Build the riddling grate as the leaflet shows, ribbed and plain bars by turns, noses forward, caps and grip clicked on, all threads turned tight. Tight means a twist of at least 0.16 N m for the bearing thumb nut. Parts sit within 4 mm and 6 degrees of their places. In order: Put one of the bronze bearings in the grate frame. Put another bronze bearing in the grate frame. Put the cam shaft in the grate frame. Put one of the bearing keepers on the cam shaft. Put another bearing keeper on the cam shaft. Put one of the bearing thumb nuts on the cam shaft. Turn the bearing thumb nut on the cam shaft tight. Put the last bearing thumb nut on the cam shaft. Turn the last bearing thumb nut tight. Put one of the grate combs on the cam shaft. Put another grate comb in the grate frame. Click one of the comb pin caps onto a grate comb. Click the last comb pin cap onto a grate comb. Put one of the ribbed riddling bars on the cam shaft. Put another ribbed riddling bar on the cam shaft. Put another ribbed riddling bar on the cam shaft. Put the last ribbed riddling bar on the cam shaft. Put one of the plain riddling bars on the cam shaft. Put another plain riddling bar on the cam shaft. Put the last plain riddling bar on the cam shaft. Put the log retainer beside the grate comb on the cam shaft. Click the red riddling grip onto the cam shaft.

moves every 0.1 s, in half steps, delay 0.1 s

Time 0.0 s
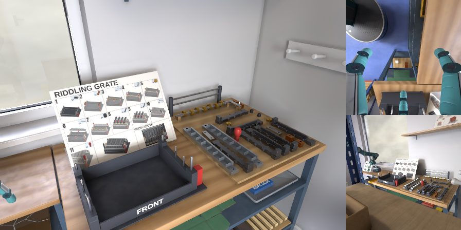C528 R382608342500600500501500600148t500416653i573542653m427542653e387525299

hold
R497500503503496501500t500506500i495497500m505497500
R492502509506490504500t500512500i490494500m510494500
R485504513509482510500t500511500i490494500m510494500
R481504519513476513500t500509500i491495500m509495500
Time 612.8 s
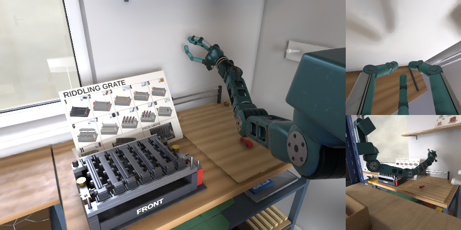C528 R518548512416458534459510410029t500477653i519511652m481511652e563592413

hold
R489526500508506475500
R480554502515512450500
R481570503517514440500
R487574505518514438500
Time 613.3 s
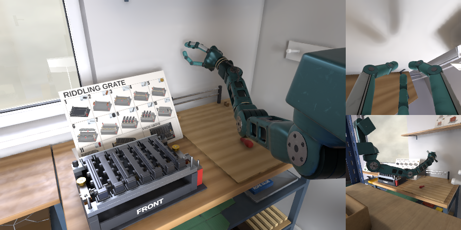C528 R515555512410475536458526413029t500477653i519511652m481511652e563592413

R495576507518512438500
R501574507518512438500
R508574508518512438500
R513574510519512436500
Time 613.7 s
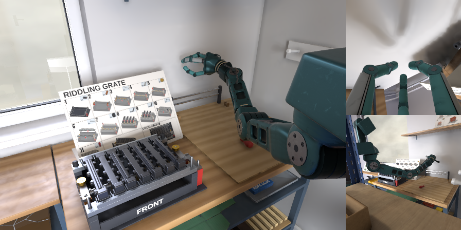C528 R514572514411510544468554422029t500477653i519511652m481511652e563595412

R521572511518510438500
R528568512516508437500
R536566513516508437500
R540562513516508437500
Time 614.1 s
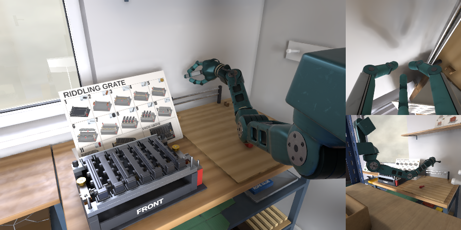C528 R520588516426542553492572431029t500477653i519511652m481511652e563596411

R545560511516508437500
R546554509514506441500
R544548508511506448500
R539540506507504457500
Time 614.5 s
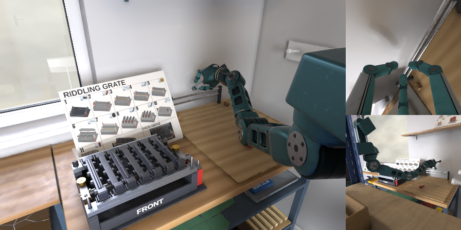C528 R530600519452563562522576439029t500477653i519511652m481511652e564599410

R522532505503502473500
R507524505
R498512504
R499504502500500500500
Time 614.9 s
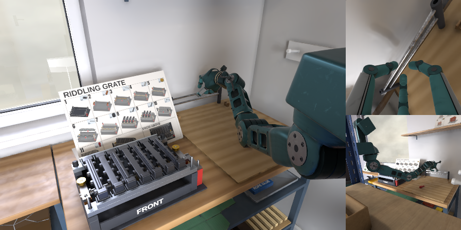C528 R534607520464568564533573441029t500477653i519511652m481511652e563600409

hold
hold
R495506507
R493512512
R488520519
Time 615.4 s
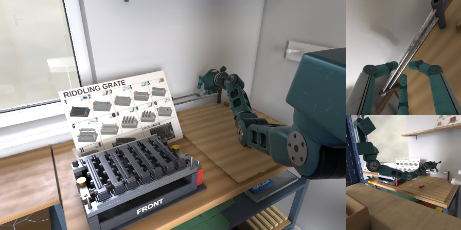C528 R534608521464568564533573441029t500477653i519511652m481511652e563599410

R486524522
R486524522
R489520519500500500500
R492516514
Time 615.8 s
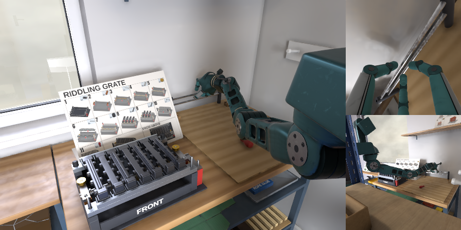C528 R531612525464568564533573441029t500477653i519511652m481511652e562594412

R496510509
R498504506
hold
hold
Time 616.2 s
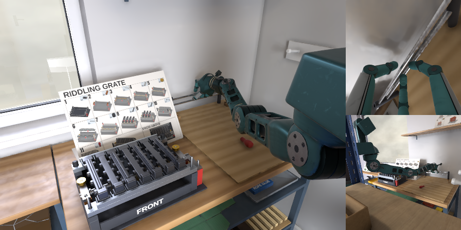C528 R530614527464568564533573441029t500477653i519511652m481511652e561589414

Rt500503500i498499500m502499500
Rt500505500i496498500m504498500
Rt500505500
Rt500505500i496498500m504498500
Rt500505500i496498500m504498500
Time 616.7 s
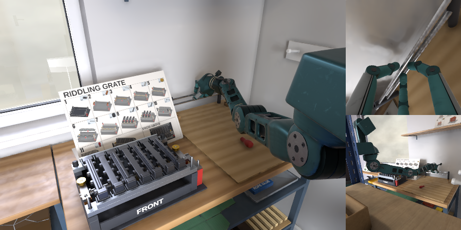C528 R530614527464568564533573441021t500482653i516509652m484509652e561589414

Rt500505500i496498500m504498500
Rt500500499i496498500m504498500
Ri495497500m504498500
Rm505497500
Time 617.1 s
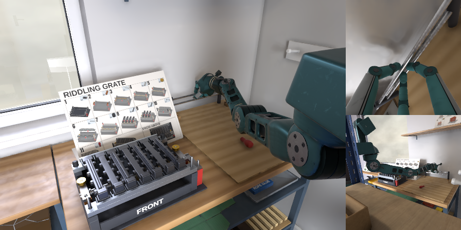C528 R530614527464568564533573441015t500483653i513508653m487508653e561589414

Ri495497500m505497500
Ri494497499m505497499
Ri494496499m506496499
Rt500504498i493496496m507496496
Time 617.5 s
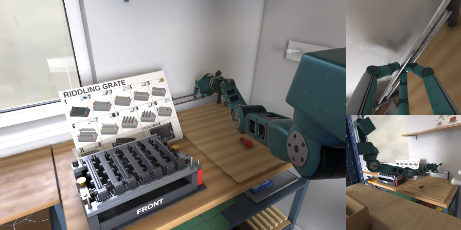C528 R530615527464568564533573441010t500482652i509505654m490506653e561589414

R500498500t500515493i481489486m519489487
Rt500524486i471483475m529483475
R500496500500500500500t500527484i469482471m531482471
Rm530483472
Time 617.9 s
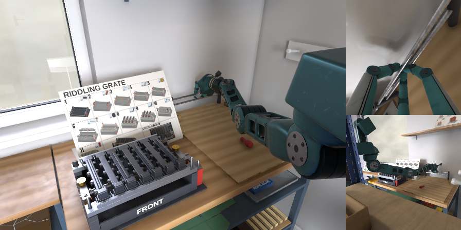C528 R530615527464568564533573440003t500484651i506503651m494503651e561589414

Ri471483473m529483473
Rt500518488i471483474m529483474
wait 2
R501480498
R501466498
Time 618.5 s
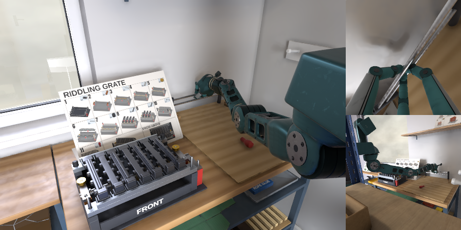C528 R530616527464569563534573440000t500491649i505503651m495503651e561589414

R503450499
R503446497
R503452497
R502460496t500517489
